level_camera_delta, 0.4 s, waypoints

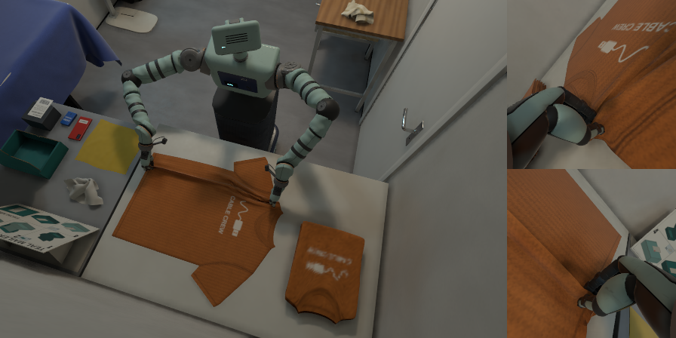R -486 1301 607, 1 100 0, -28 0 -96, 0, tips 13 29 105, 18 41 105, 3 40 104. L 101 1301 438, 0 100 -1, 28 1 96, 0, tips 15 -34 103, 17 -47 105, 4 -45 105. Base. Camera 1315, 1 91 42, 100 -1 0

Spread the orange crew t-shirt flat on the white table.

R499500500500500500500t507542473i496472482m501487491 L501499499500500500500t504463476i498529483m500515491 B500500500
